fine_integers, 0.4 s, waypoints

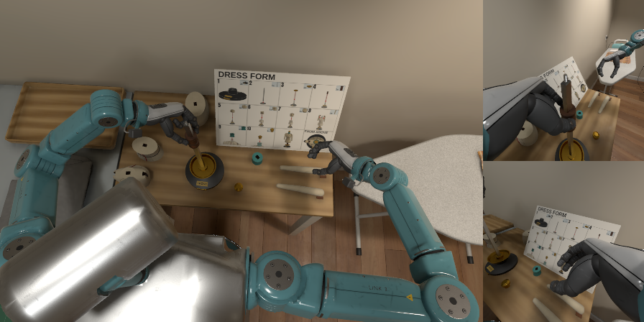R 378 -366 222, -10 57 -82, 99 17 0, 32, tips 15 24 125, 24 70 125, 6 70 125. L 404 -11 312, -34 -48 -81, -80 59 -1, 14, tips 15 -26 124, 15 -66 125, 7 -45 63. Base. Camera 70 -178 1095, 33 3 -95, 7 -100 -1
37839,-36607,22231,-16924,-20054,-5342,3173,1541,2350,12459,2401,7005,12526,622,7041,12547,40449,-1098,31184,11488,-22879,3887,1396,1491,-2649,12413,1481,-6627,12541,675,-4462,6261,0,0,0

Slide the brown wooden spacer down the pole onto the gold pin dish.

37840,-36608,22226,-16924,-20053,-5341,3200,1530,2363,12459,2398,6981,12530,619,7047,12544,40417,-1094,17046,11378,-22926,3857,0,1603,-4314,11954,1730,-4989,12052,673,-4413,6328,-17,-9,0
